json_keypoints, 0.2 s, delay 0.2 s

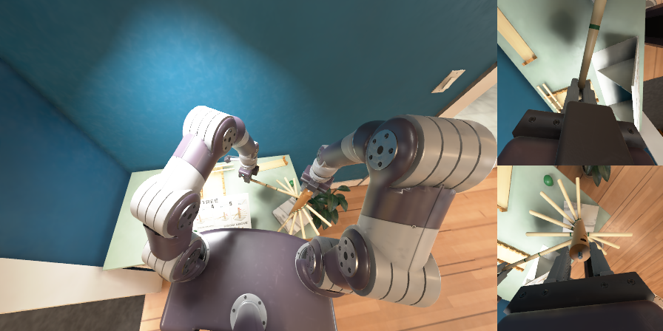R 326 -211 330, 0 -1 -100, -52 -85 1, 37. L 410 40 248, 0 1 -100, -95 32 0, 11. Base. Camera 14 6 933, 57 4 -82, 8 -100 0
{"right": {"points": [325.4, -209.8, 450.4, 340.5, -186.8, 330.1, 310.7, -235.6, 330.6]}, "left": {"points": [410.0, 38.5, 367.6, 395.5, 44.6, 247.6, 424.5, 34.8, 247.5]}, "base": [0.0, 0.0, 0.000]}

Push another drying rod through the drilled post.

{"right": {"points": [324.6, -210.9, 449.9, 337.5, -191.5, 329.8, 313.0, -231.7, 329.9]}, "left": {"points": [387.4, -30.4, 369.6, 377.8, -25.3, 249.7, 396.7, -31.7, 249.6]}, "base": [0.1, 0.0, 0.000]}
